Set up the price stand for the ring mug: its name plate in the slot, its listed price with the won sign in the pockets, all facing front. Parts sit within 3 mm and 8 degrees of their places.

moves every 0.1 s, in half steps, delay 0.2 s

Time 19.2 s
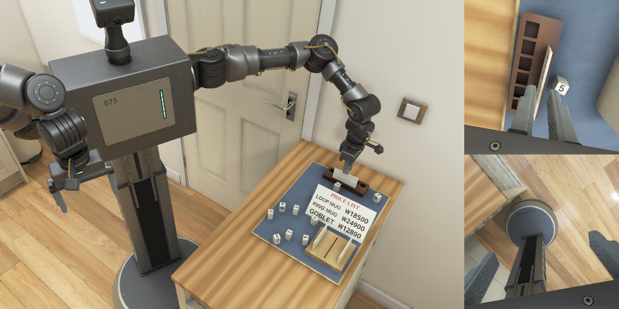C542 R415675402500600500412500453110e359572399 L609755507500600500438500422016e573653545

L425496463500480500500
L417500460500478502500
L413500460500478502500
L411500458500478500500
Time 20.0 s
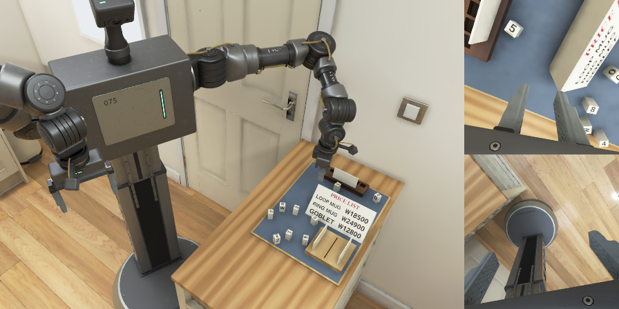C542 R415675403500600500412500453110e359572399 L580750493501600500460501408032e573653546

L415542458500478500500e519512427
L413552458500478500500e516526415
L419552463500478500500e513530419
L431546468498482502500e506528428
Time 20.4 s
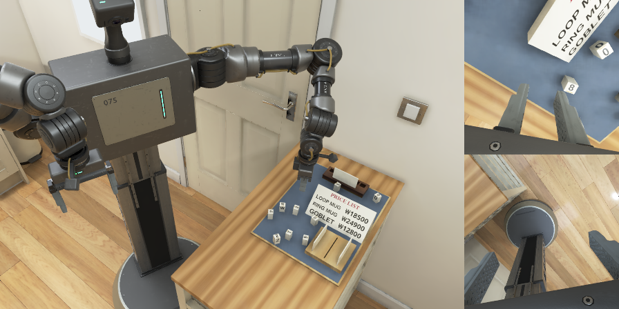C542 R415675403500600500412500453110e359572399 L563756485500600500476501403032e576654534

L452534478498486502500
L471520485
L486508495500496500500
hold
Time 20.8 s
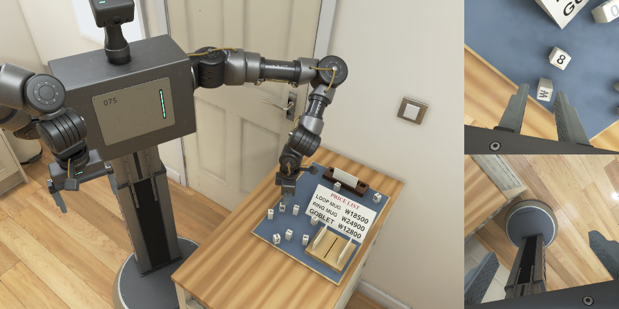C542 R415675402500600500412500453110e359572399 L548765478500600500489500401032e578660519

hold
hold
L500520498500504500500
L502538498500506500500
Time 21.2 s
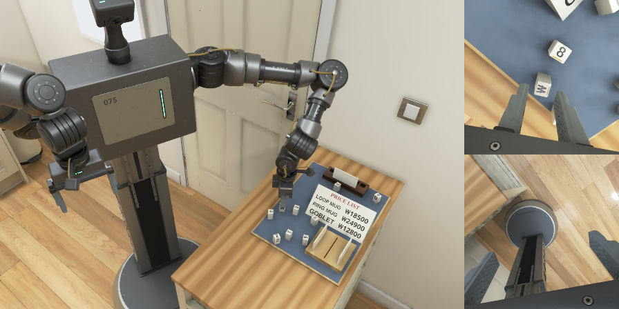C542 R415675402500600500412500453110e359572399 L547766478500600500491500400032e578661517

L502538500
L502524500500500500468
L500510500
L498504500
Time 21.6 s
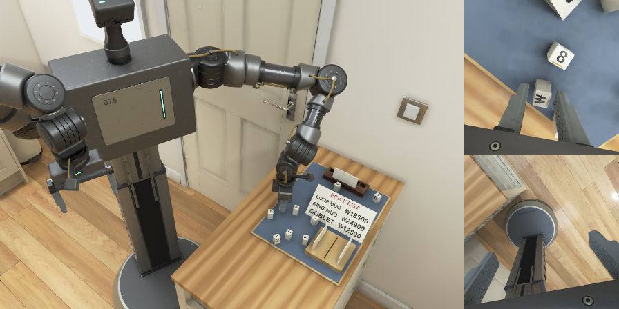C542 R415675402500600500412500453110e359572399 L547772477500600500488500401032e577664515

hold
hold
hold
L500498500
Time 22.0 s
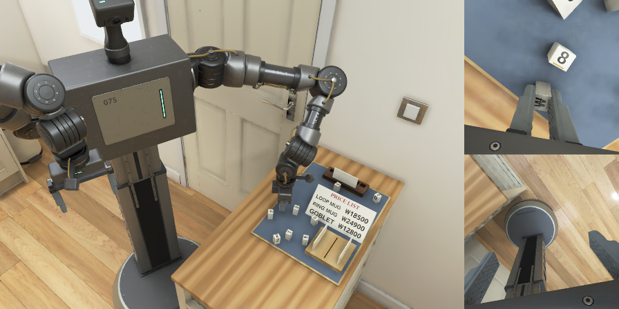C542 R415675402500600500412500453110e359572399 L547773477500600500488500401017e577665515

L500492500
L502480500
L508456503500492500500
L518432506500482500500
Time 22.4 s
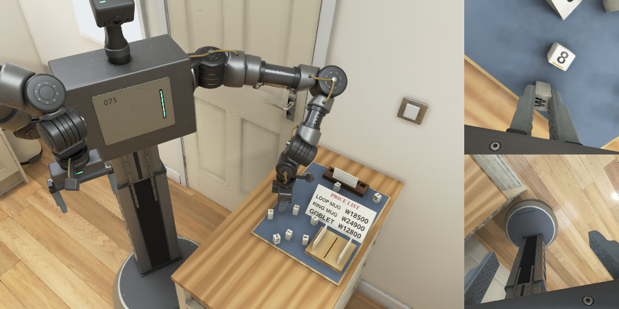C542 R415675402500600500412500453110e359572399 L547772477500600500488500401017e577664515

L537416513500466500500
L555414519500450500500
L568418524502436500500
L576430525502430500500
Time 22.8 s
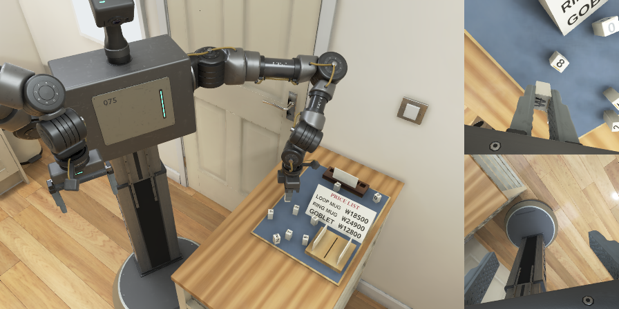C542 R415675402500600500412500453110e359572399 L552758479500600500505500400017e578658523

L578454525502428500500
L578478525500430500500
L576494525500430500500
L578500525500428498500
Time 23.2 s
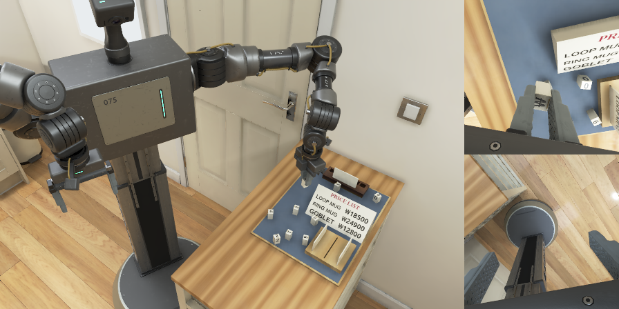C542 R415675403500600500412500453110e359572399 L567746484499600500552500415017e576652537

L576500525500428498500
L574500525500430500500
L576500525500432500500
L576500525502430498500
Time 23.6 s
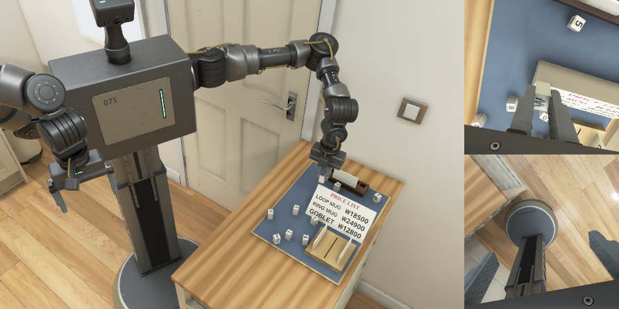C542 R415675402500600500412500453110e359572399 L584745489500600500587500451017e574652543

L576500525500430498500
L576500523500430498500
L576500525500430500500e508496483
L576500525500430500500e510494477
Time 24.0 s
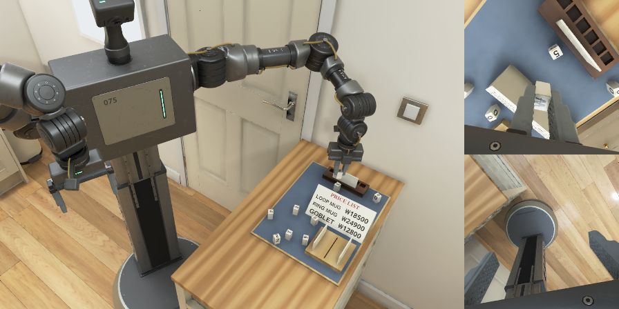C542 R415675402500600500412500453110e359572399 L599746494500600500600500499017e574652543

L576500525500430498500
L574504525502430498500
L568516522502436498500
L562536520500442498500
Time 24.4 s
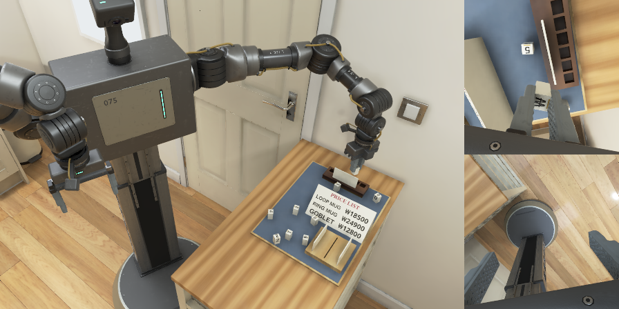C542 R415675402500600500412500453110e359572399 L617746500499600500584500554017e576652537

L547558514500458498500
L527572508500476500500
L512574503500490500500
L502564502
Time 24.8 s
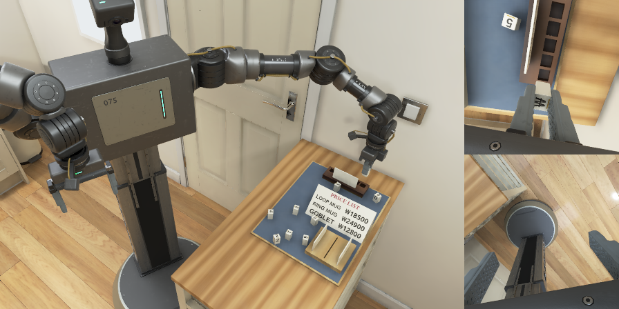C542 R415675402500600500412500453110e359572399 L627755503500600500565500576017e577656528

L500542502
L498522500
hold
hold
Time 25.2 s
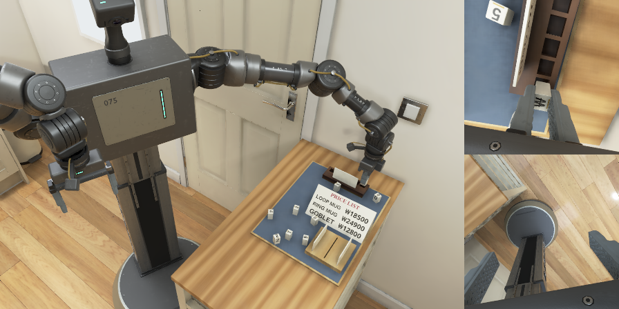C542 R415675402500600500412500453110e359572399 L627766503499600500563500578017e577664522

hold
L500502500
L498504502
L498508502
L500512500
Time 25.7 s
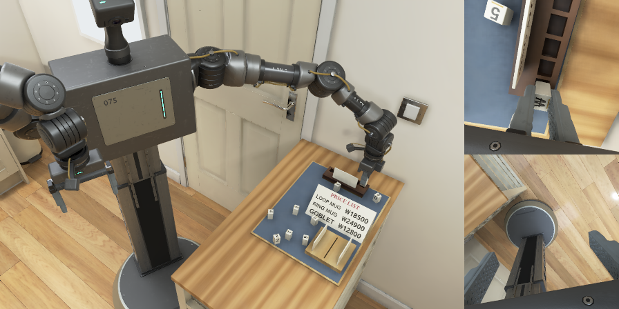C542 R415675402500600500412500453110e359572399 L627767503500600500563500578017e577665521

L500516500
L500518500
L500512500
hold
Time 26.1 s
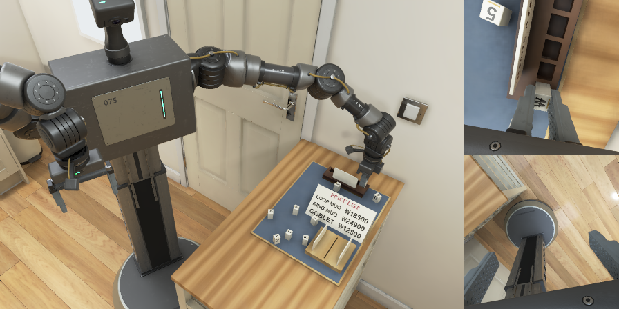C542 R415675402500600500412500453110e359572399 L627770503500600500563500578017e577666520

L498500500
hold
hold
L500500500500500500510
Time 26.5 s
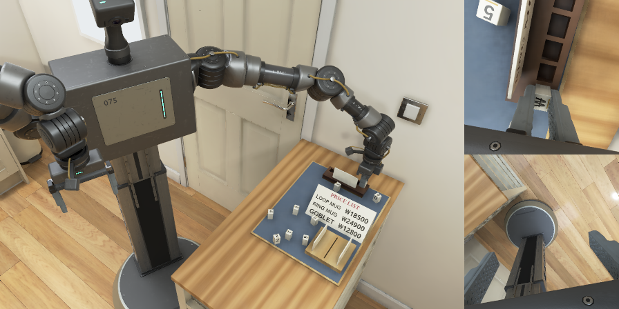C542 R415675402500600500412500453110e359572399 L627771503500600500563500578017e577667520

L500500500500500500506
hold
hold
L500494500
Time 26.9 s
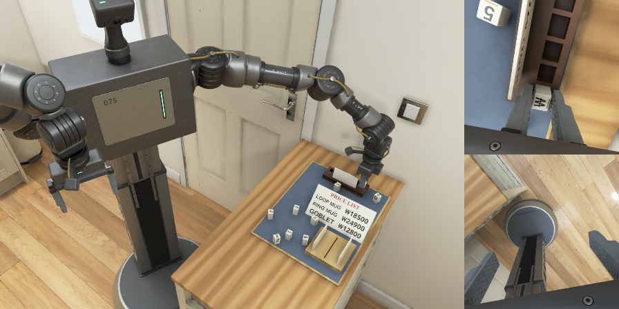C542 R415675402500600500412500453110e359572399 L627771503500600500563500578023e577667520

L500484500
L500462500
L500434500
L498420498e501444532
L496418498500502500500
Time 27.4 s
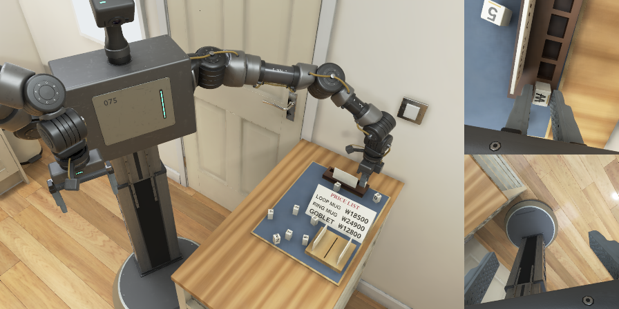C542 R415675402500600500412500453110e359572399 L627767503500600500563500578023e577665522

L483438490500510500500
L466464477500522500500
L445488461500538500509
L426498449500552502500
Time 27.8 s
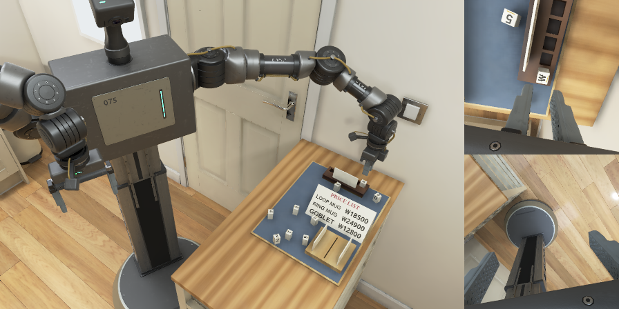C542 R415675402500600500412500453110e359572399 L626752502500600500565500576023e577655529

L415500442500558502500
L409498438500560500500
L409498438500560500500
L411500438500562502500
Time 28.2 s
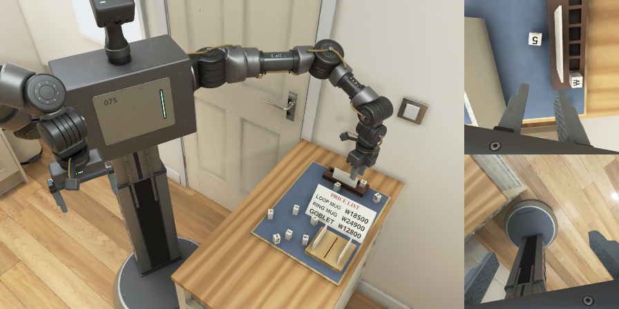C542 R415675403500600500412500453110e359572399 L610750491500600500589500546032e576653534

L411500438500562502500e509494469
L411500438500560502500
L411502438500560500500
L409506440500562500500
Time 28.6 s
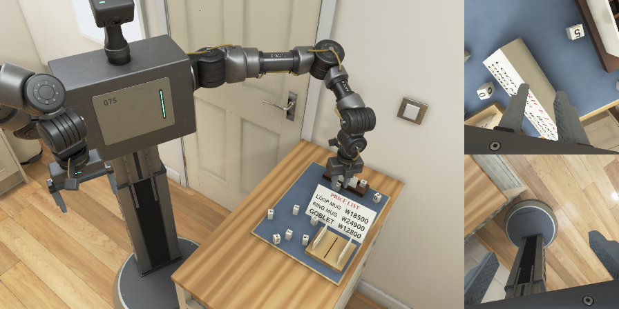C542 R415675403500600500412500453110e359572399 L593750480500600500600500508032e577652531

L409512438500562502500
L409522438500562502500
L411532438500560500500e500514414
L409540438500560500500e495518403
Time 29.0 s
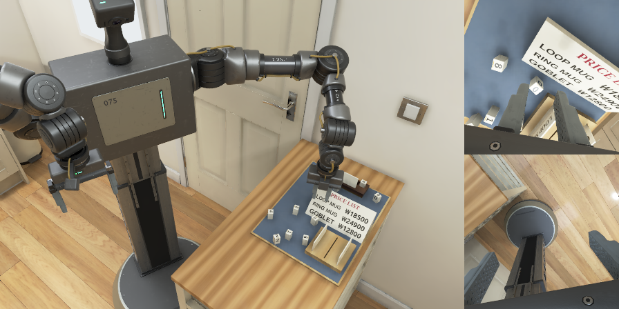C542 R415675402500600500412500453110e359572399 L575751467500600500594500465032e578653520

L411544438500560502500e489526403
L411544440500560502500e483530402
L415536442500558500500e479524404
L422528449500552500500
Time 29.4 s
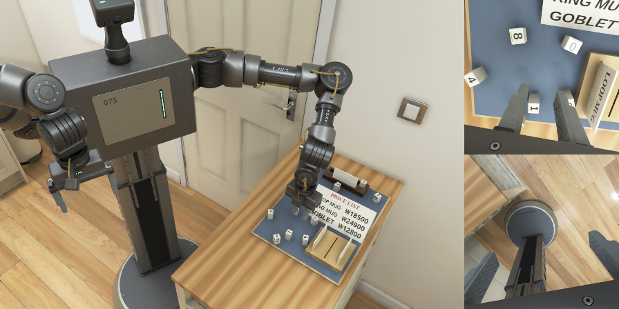C542 R415675402500600500412500453110e359572399 L554761453500600501566500425032e576659495

L441518459498540500500
L466510477498524500500
L485504491500510500500
L496500498500504502500
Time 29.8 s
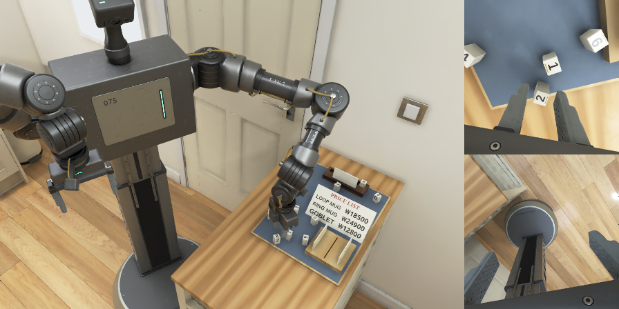C542 R415675402500600500412500453110e359572399 L540766444500600500539500408032e572662483

L500500500
hold
hold
L500520500
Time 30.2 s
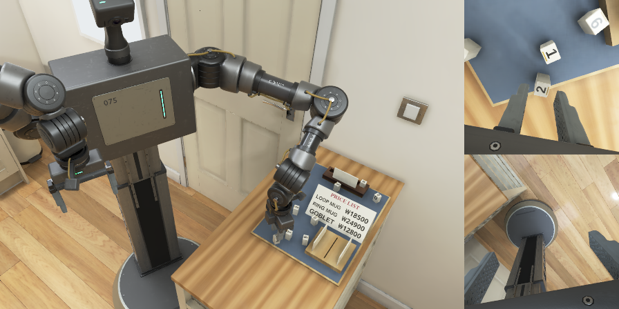C542 R415675403500600500412500453110e359572399 L538766443500600500534500406032e571663481

L500538500
L500538500
L502524500500500500468
hold
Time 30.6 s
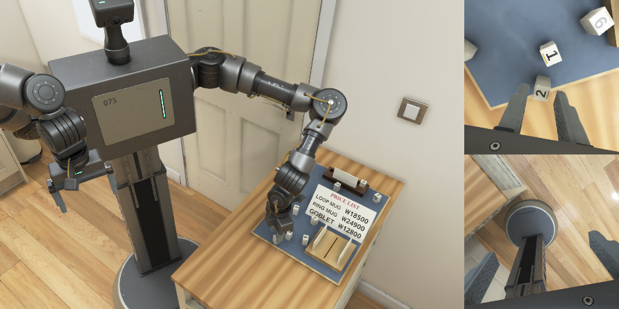C542 R415675402500600500412500453110e359572399 L538770442500600500534500406032e571665480

L500504500
hold
L500500500
L500496500
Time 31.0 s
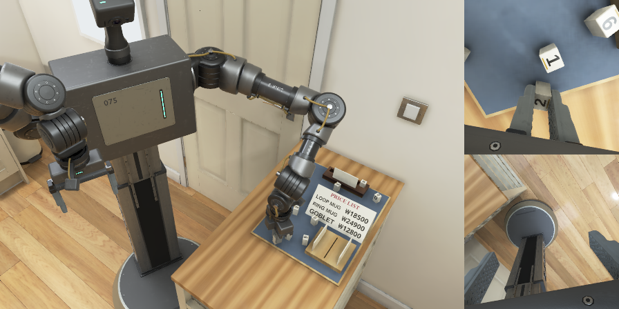C542 R415675402500600500412500453110e359572399 L539773443500600500534500406017e570667480

L500488500
L500472500
L502456502500498500500
L511442509500492500500e513458517
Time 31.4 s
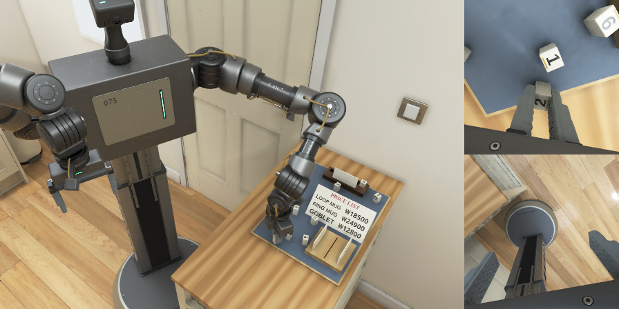C542 R415675402500600500412500453110e359572399 L539772442500600500534500406017e571666481

L522432518500482500500e517450532
L541430534502470500500
L558430545500458500500
L569436554500450500500
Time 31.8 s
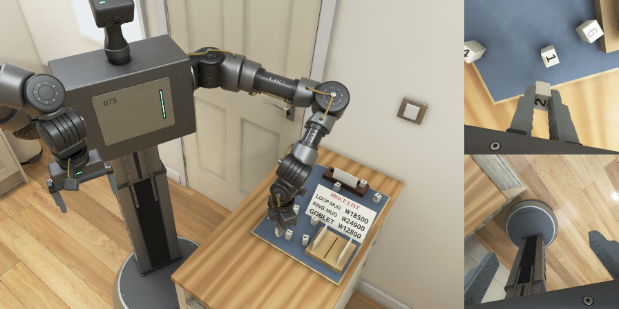C542 R415675402500600500412500453110e359572399 L541761444500600500540500408017e573659484

L573446559500446500500
L573464559502446500500
L575480559502446500500
L575494559500446500500e503492581
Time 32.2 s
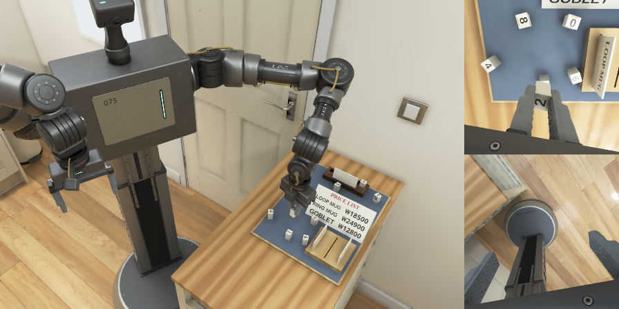C542 R415675403500600500412500453110e359572399 L556747456500600500572500430017e578650508

L577498559500444498500
L577500559500444498500
L573500559500446500500
L573500559500446500500
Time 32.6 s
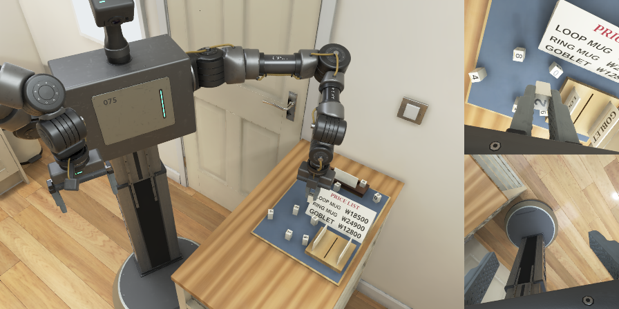C542 R415675402500600500412500453110e359572399 L570745467500600500591500459017e578649520

L573500559502446500500
L575500557502446498500
L575500557500446498500
L575500557500446498500
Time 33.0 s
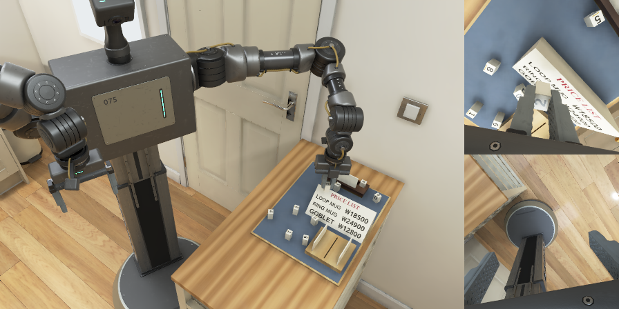C542 R415675403500600500412500453110e359572399 L585746479499600500600501497017e577650532

L575500559500446500500
L575498559500446500500
L573500557500446498500
L573502557500446498500
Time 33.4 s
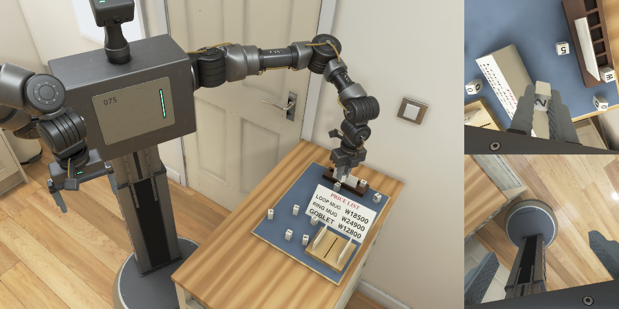C542 R415675402500600500412500453110e359572399 L601746491499600500594501535017e575651539

L567508554500450498500
L556524545500460498500
L543542532502470500500
L526560518502482500500e507518463
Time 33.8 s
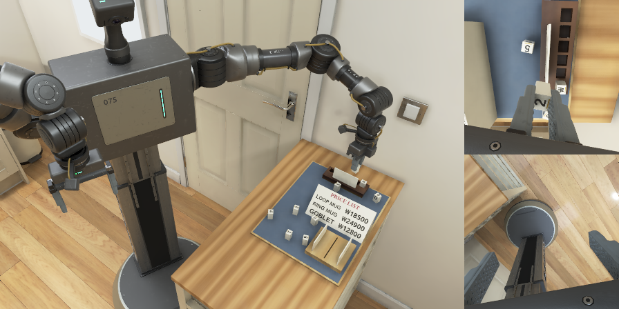C542 R415675402500600500412500453110e359572399 L616746502500600500574501568017e575652540

L511570507500492498500e505520470
L502568502
L498558502
L498538500
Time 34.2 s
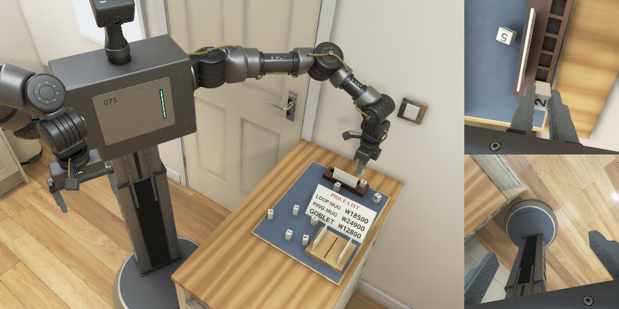C542 R415675402500600500412500453110e359572399 L622758507500600500563500578017e576656533

L500518500
L500506500
hold
hold
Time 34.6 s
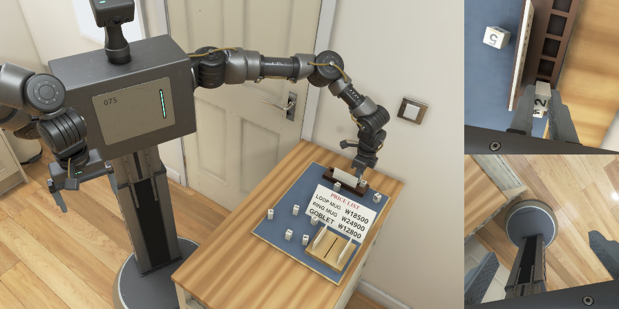C542 R415675402500600500412500453110e359572399 L622767507500600500563500578017e577660530

hold
L498500500
L498504500
L500508500
L500512500
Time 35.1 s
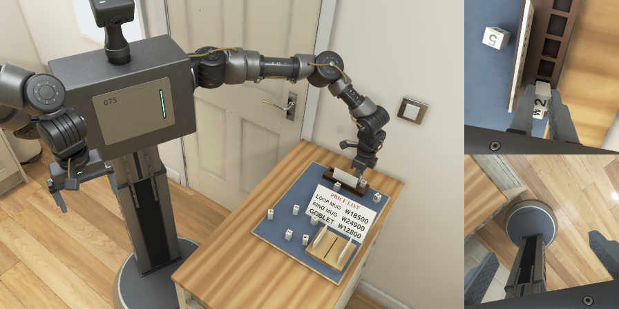C542 R415675402500600500412500453110e359572399 L622767507500600500563500578017e577660530

L500516500
L500518500
L498512500
hold
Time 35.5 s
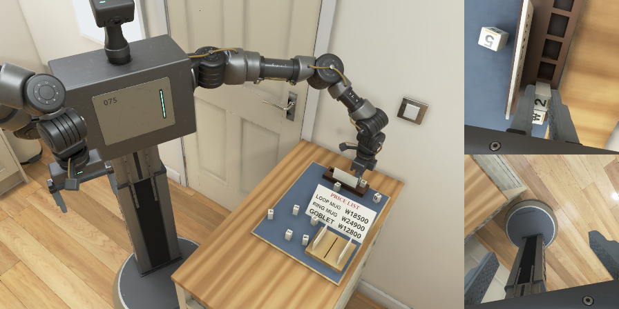C542 R415675402500600500412500453110e359572399 L622770507500600500563500578017e577662528

L500500500
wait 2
L500500500500498500510
L500500500500498500506
hold
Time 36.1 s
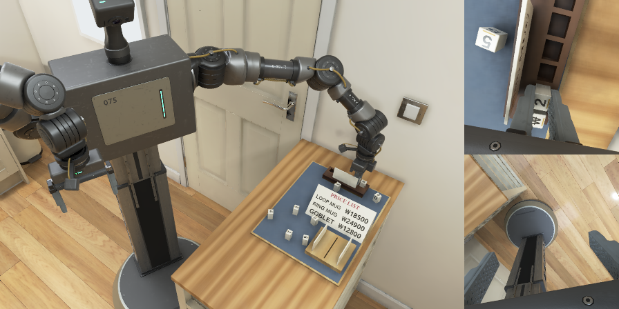C542 R415675402500600500412500453110e359572399 L622771507500600500563500578017e577663528

hold
L498496500
L498488500
L500468500
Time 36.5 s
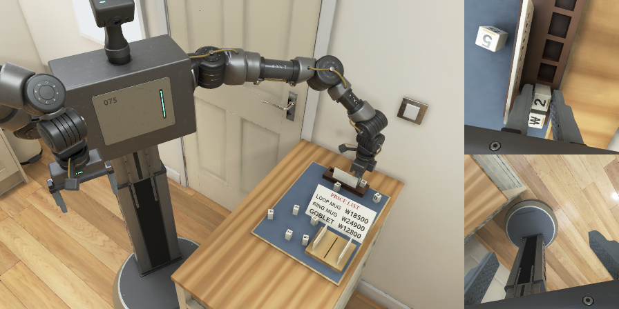C542 R415675402500600500412500453110e359572399 L622771507500600500562500578023e577663528

L500442500
L500424500
L498418500
L490434497500504502500
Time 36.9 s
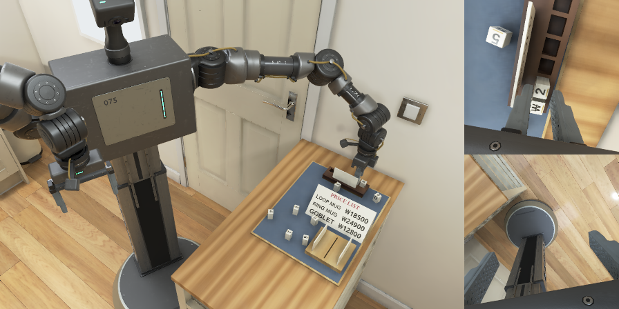C542 R415675402500600500412500453110e359572399 L622763507500600500562500578023e577659531

L477458490500508502500
L458480480502514500509
L434492470502522500500
L419498463500528500500
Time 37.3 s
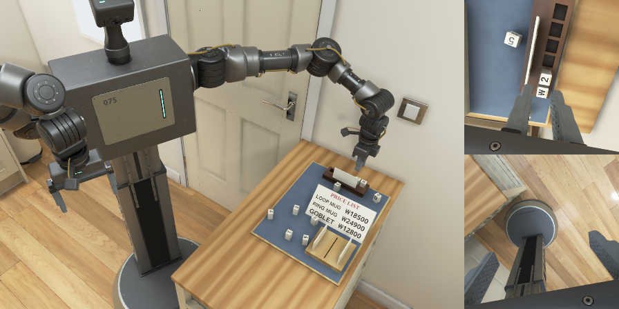C542 R415675403500600500412500453110e359572399 L619751506500600500565500576023e575654538

L409500462500530500500
L407500460500530502500
L407500460500532502500
L409500458500532502500
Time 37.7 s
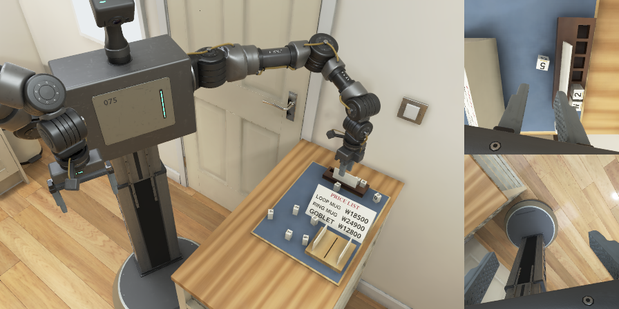C542 R415675403500600500412500453110e359572399 L602750498501600501579499562032e574653543

L407500458500530502500e505496488
L407500460500530502500e510494477
L409500460500530500500
L409506460500530500500
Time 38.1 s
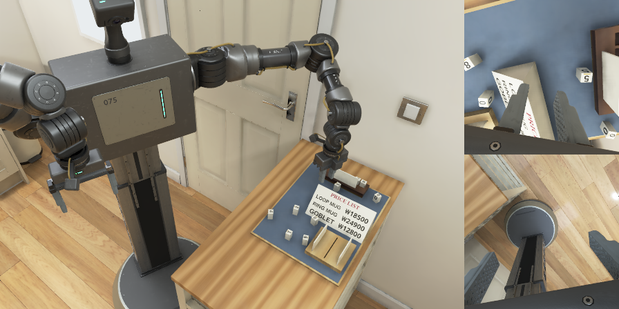C542 R415675402500600500412500453110e359572399 L581750489500600501592500540032e574652541

L407516460500530502500
L407526460500532502500
L409538460500532502500
L407546460500532502500e510526411
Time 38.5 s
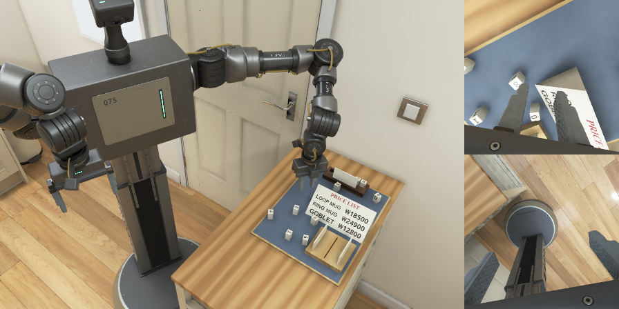C542 R415675403500600500412500453110e359572399 L562753481500600501598499519032e577654531

L407548458498530502500e503530400
L413542462498528500500
L427534467500524500500
L444524477500518500500
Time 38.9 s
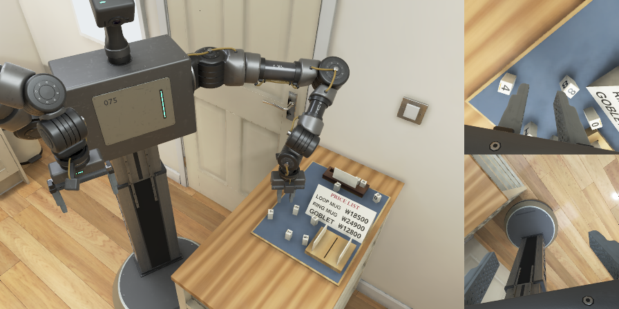C542 R415675402500600500412500453110e359572399 L544763473500600500600500498032e578660511

L467514485500512502500
L486506495
L496502498
hold
